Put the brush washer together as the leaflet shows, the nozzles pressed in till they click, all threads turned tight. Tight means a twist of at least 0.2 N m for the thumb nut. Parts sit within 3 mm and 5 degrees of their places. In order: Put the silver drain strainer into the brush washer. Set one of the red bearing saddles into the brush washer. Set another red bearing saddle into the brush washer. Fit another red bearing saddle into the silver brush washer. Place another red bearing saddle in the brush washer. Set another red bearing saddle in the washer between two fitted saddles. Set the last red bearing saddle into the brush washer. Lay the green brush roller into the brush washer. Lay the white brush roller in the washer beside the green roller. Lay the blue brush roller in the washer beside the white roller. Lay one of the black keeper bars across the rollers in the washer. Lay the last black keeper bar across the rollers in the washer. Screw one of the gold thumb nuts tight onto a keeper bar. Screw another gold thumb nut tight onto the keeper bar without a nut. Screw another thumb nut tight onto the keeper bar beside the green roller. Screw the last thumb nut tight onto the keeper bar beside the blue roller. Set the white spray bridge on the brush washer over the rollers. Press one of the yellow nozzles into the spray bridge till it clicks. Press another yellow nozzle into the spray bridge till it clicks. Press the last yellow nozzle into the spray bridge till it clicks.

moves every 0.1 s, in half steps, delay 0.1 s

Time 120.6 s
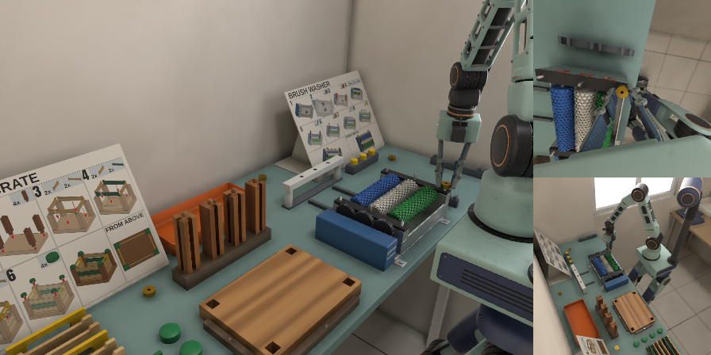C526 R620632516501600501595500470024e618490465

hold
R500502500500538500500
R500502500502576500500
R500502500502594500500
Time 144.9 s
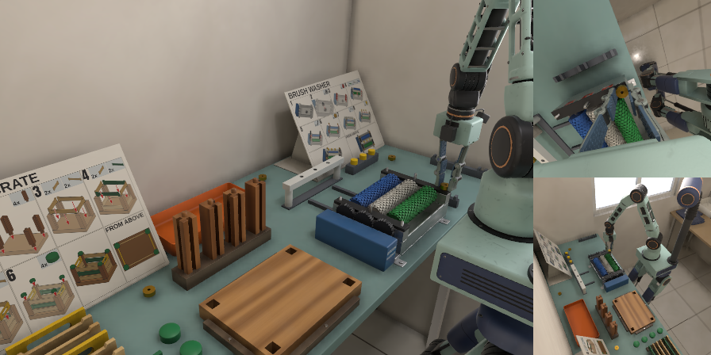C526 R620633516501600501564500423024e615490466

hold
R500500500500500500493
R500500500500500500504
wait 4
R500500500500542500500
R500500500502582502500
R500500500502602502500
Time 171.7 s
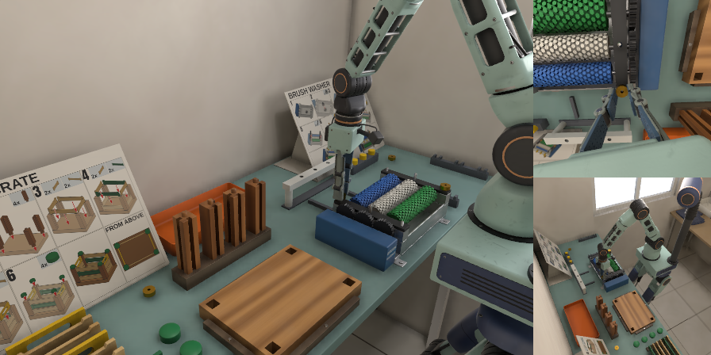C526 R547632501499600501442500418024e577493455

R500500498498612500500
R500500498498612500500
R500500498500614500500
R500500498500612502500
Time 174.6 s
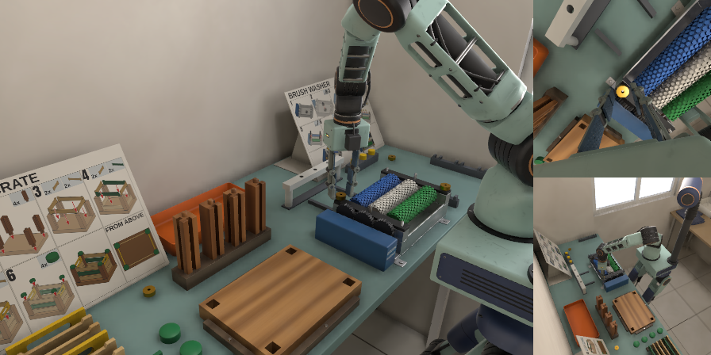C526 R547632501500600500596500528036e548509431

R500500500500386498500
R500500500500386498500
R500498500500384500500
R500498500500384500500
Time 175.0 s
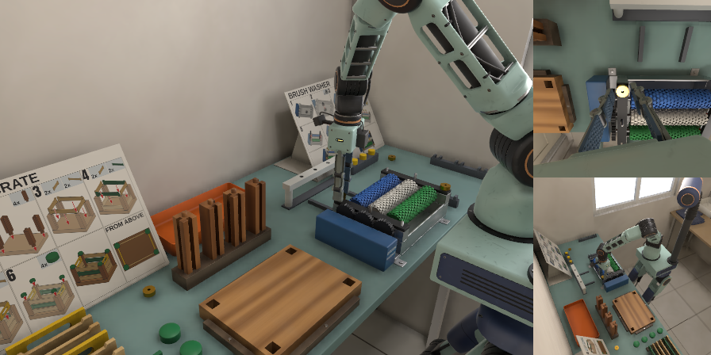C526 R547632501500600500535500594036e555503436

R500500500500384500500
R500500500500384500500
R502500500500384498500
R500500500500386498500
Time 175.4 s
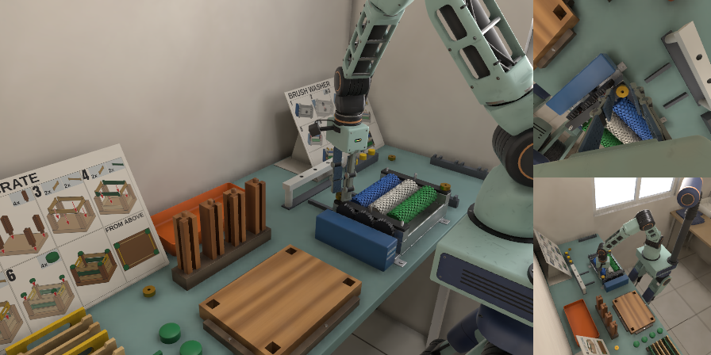C526 R547632501499600500449499586036e563497443

R498500500500386500500
R500500500500386500500
R502500500500386498500
R500500500500384498500e521494520
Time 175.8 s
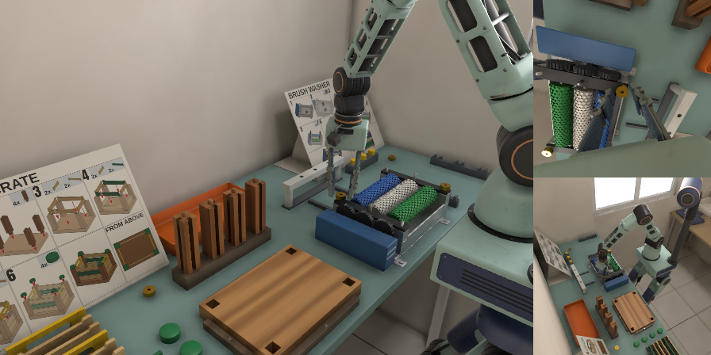C526 R547632501500600501401499515036e570495448

R500500500500384500500
R500500500500386500500
R500500500500386498500
R500500500500384498500
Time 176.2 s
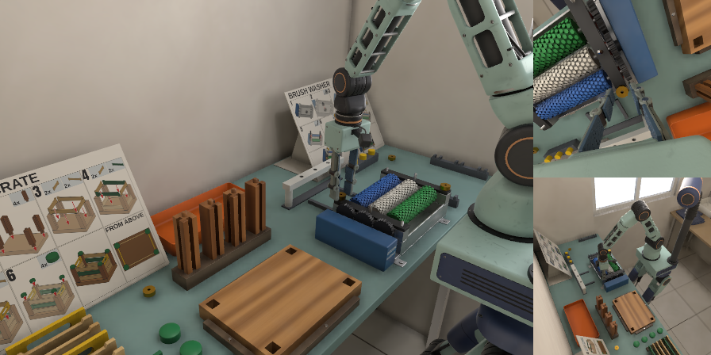C526 R547632501500600501419500442036e576493453

R500500500500384500500
R500500500498386500500
R500500500500384498500
R500500500500384500500
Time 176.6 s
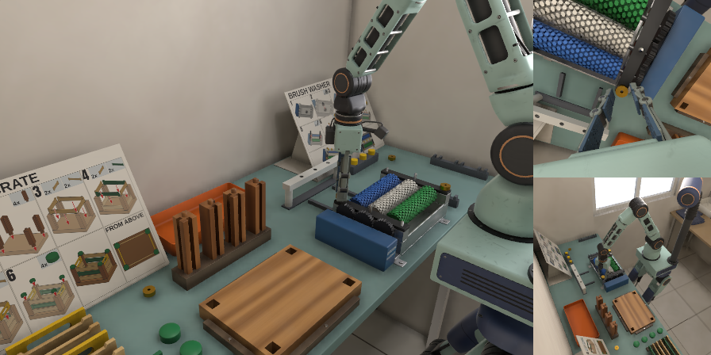C526 R547631501500600501494501400036e581493458

R500500498500384500500e518500516
R502502500500386500500
R500502500500384500500
R500502502500384500500
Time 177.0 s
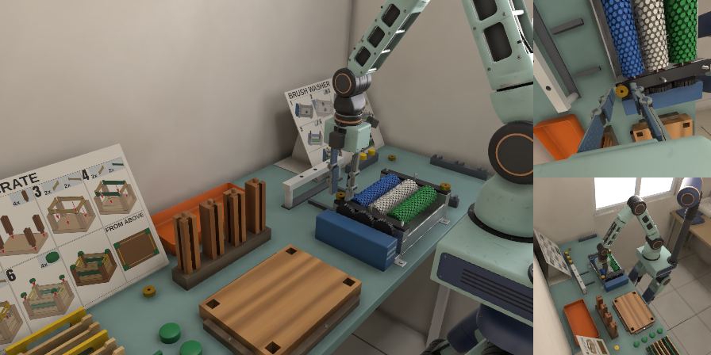C526 R547631501500600501573501432036e586493462

R500502500500402500500
R500502498500432500500
R500500500500462500482
R500500500500486500500
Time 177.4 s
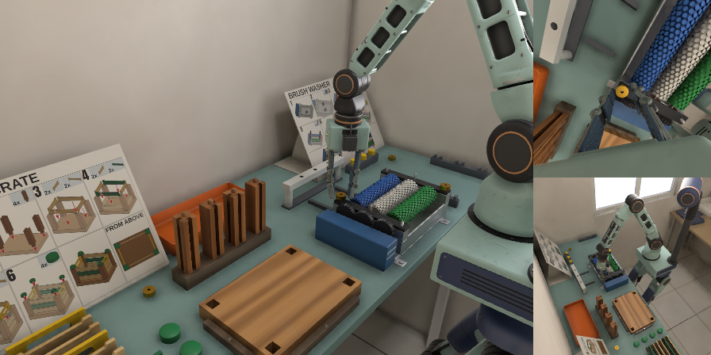C526 R547632501500600500600500504036e590493466

hold
R500502500500500500500
hold
R500502500500500500493
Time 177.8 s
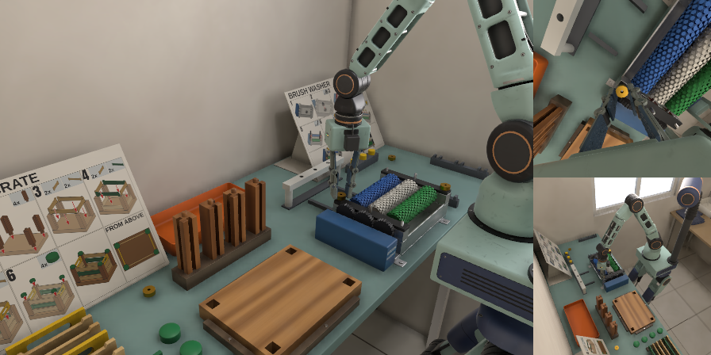C526 R547632501500600500599500515024e590493467

R500500500500500500504
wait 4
R500502500500542500500
R500502500500584500500
R500502500500602500500
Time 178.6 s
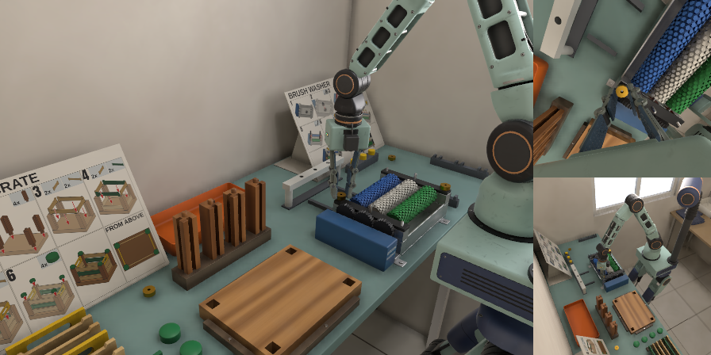C526 R547632501500600500599500511024e590493466

R500502500500608500500
R500502500500612500500
R500502500500614500500
R500502500500614500500e472500474
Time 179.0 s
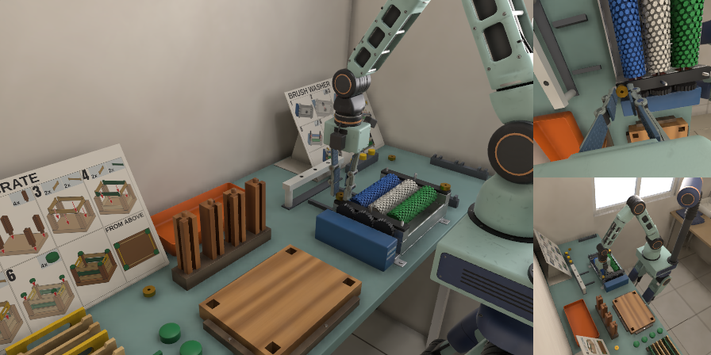C526 R547632501500600500571500430024e585493462

R500502498500612500500
R502502498500614500500
R502500498500614500500
R502500498500612500500
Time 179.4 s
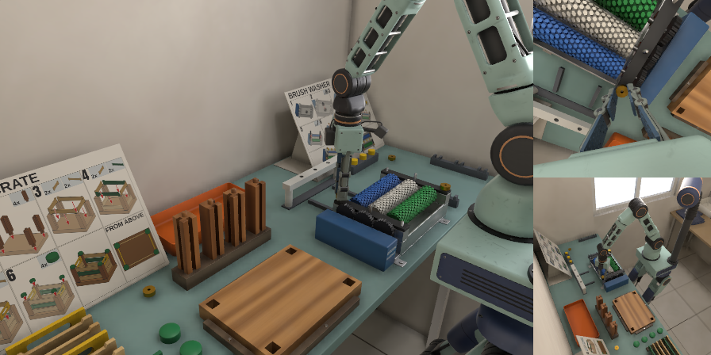C526 R547632501500600500492500400024e579493457

R502500498500612500500
R502500498500614500500
R502500498500612502500
R502500498500614502500
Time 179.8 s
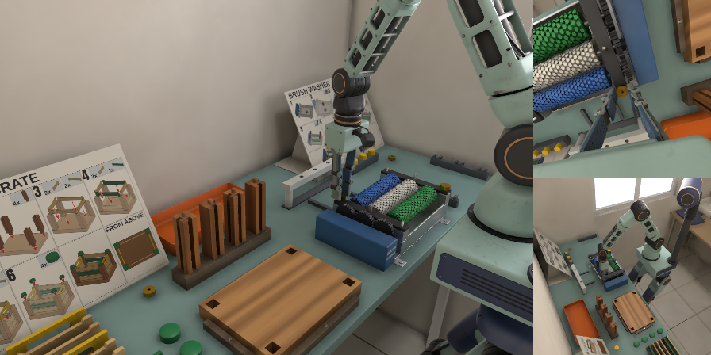C526 R547632501500600500420500441024e574494453

R502500498500612500500
R500500498498612500500
R500500498498614500500e465512473
R500500498500612500500
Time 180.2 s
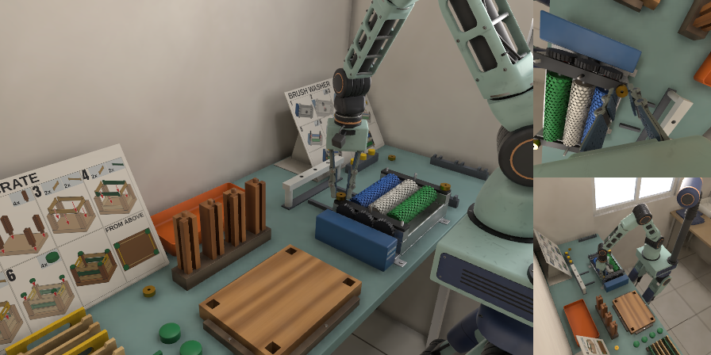C526 R547632501500600500403500522024e569495448

R500500498500612500500
R500500498500614500500
R500500498500612500500
R500500498500612502500
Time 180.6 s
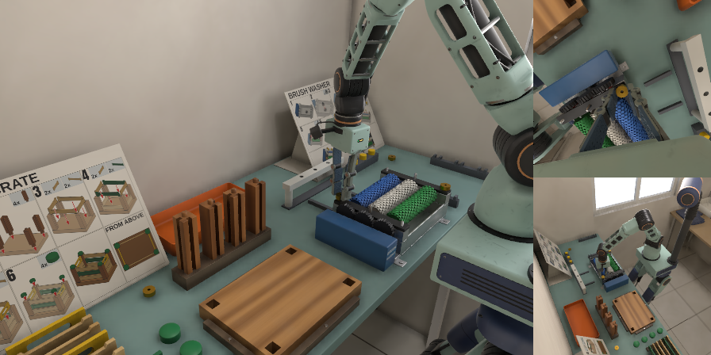C526 R547632501500600500445500583024e562498442

R500500498500612502500
R500500498500612500500
R500500498500612500500
R500500498500612500500e458534466
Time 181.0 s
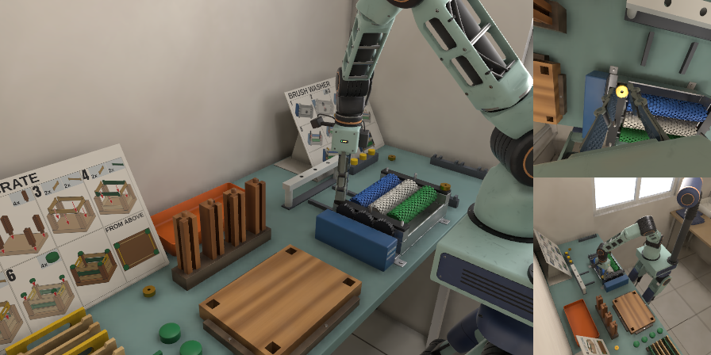C526 R547632501499600500537500593024e555503437

R500500498500610500500
R500500498500602500500
R500500500500584500500
R500500500500548500500
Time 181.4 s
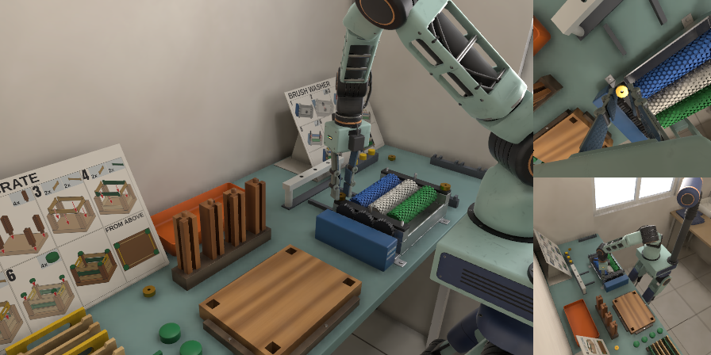C526 R547632501499600500590501544024e547510430

R500500500500516500500
hold
hold
R500500500500500500512
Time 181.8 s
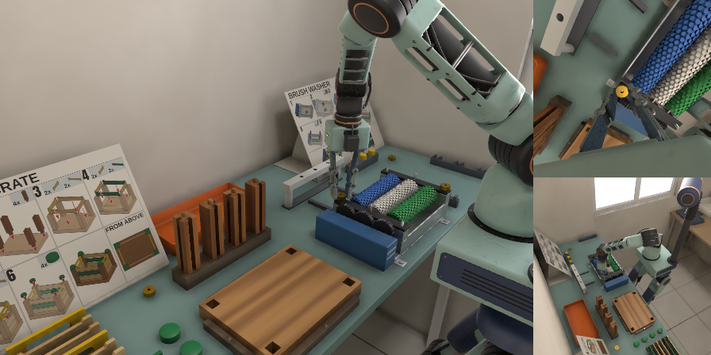C526 R547632501499600500599500515024e545512429

hold
hold
hold
R500498500500478500500
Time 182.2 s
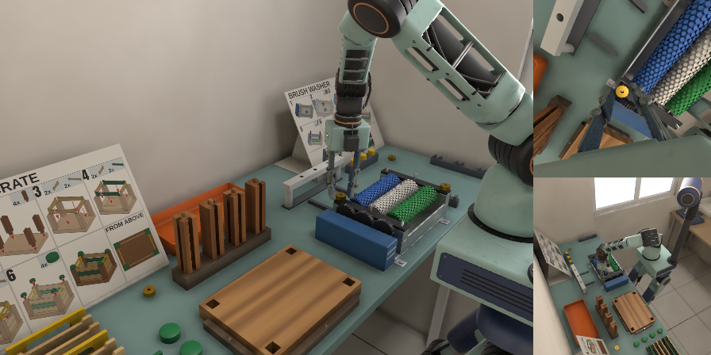C526 R547632501499600500599501515036e545512429

R500496500500438500500
R500498500500406498500
R502498500500390498500
R500500500500386500500
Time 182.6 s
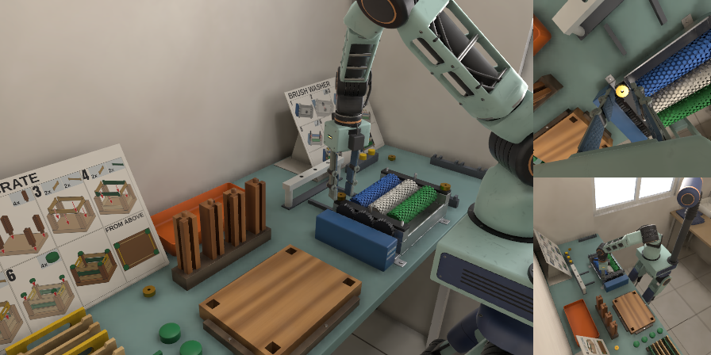C526 R547632501500600500584500554036e549508432

R500500500500386500500
R500500500500384500500
R500500500500384498500e532478524
R502500500500384498500
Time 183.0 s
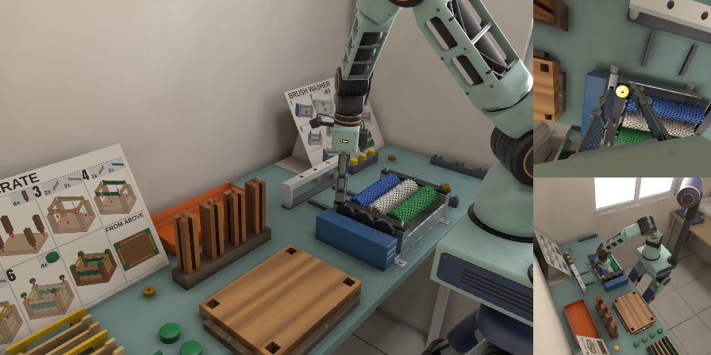C526 R547632501500600500524500597036e557501438

R500500498500384500500
R500498500500384500500
R500498500500386500500
R498500500500384498500
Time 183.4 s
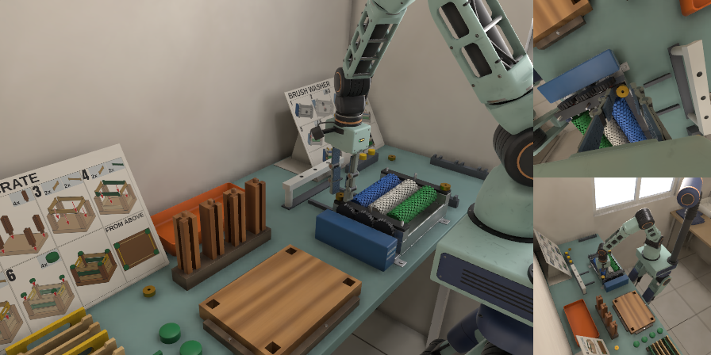C526 R547632501500600501431499573036e565497444

R500500500500386498500
R500500500500384500500e523492521
R502500500500386500500
R500500500500384498500
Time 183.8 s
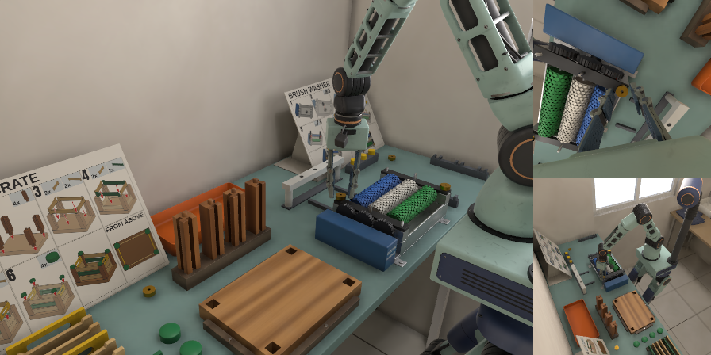C526 R547632501499600501400500493036e571494449

R500500500500384498500
R500500500500386500500
R500500500500386500500
R500500500500384498500
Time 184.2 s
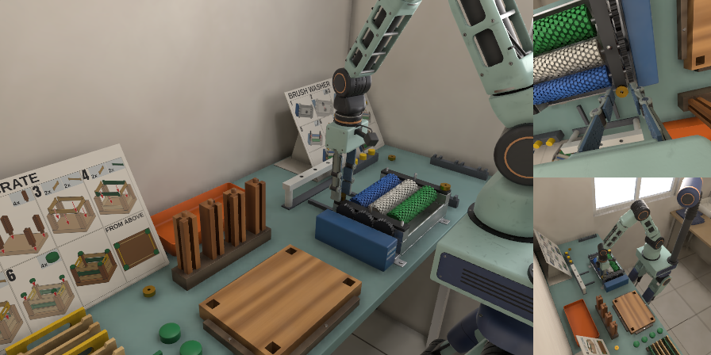C526 R547632501500600501442500418036e576493454

R500500500500384498500
R500500500500384500500
R500500500500384500500
R500502500500386500500
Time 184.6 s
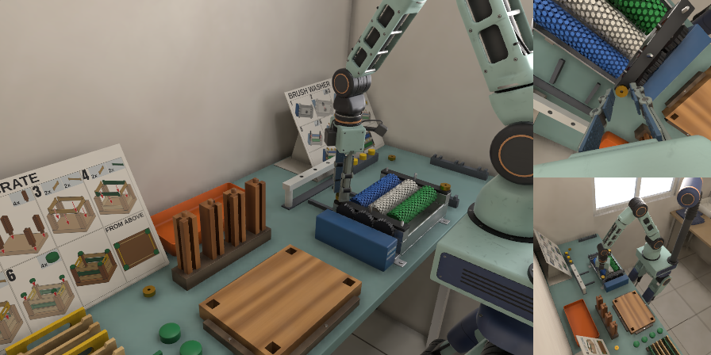C526 R547632501500600501516501401036e582493459

R500502500500386500500e518502516
R500502500500384498500
R500502500500382498500
R500502500500402500500
